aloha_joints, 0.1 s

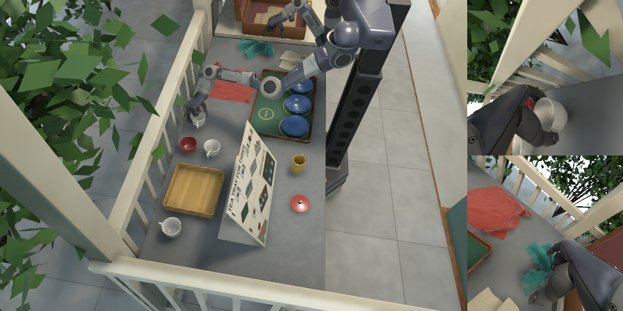R joints 9 -2 20 131 17 -96 -21, 362 -286 152, 0 0 -100, 100 -1 0, 62, tips 15 -6 124, 15 99 125, 6 44 74, -10 40 66, -21 39 60. L joints 14 60 -57 35 6 -74 52, 671 309 65, -20 28 -94, -82 -57 0, 65, tips 15 -6 124, 24 -86 126, 6 -86 125, -10 -41 57, -22 -41 52. Torso joints 633. Base. Camera 323 1336 1270, 9 -56 -82, -99 -16 0
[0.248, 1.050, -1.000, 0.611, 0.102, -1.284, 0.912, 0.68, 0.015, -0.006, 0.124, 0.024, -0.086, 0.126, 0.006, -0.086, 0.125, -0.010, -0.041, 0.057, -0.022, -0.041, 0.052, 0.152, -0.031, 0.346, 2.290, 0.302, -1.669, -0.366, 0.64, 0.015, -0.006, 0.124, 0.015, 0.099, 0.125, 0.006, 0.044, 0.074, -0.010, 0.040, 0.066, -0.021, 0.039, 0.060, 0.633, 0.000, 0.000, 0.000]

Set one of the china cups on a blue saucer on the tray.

[0.255, 1.058, -0.995, 0.634, 0.105, -1.309, 0.900, 0.53, 0.016, -0.024, 0.123, 0.023, -0.076, 0.125, 0.006, -0.077, 0.124, -0.010, -0.041, 0.057, -0.021, -0.041, 0.052, 0.152, -0.032, 0.346, 2.290, 0.302, -1.668, -0.366, 0.64, 0.015, -0.006, 0.124, 0.015, 0.098, 0.125, 0.006, 0.044, 0.073, -0.010, 0.040, 0.065, -0.022, 0.039, 0.059, 0.633, 0.000, 0.000, 0.000]
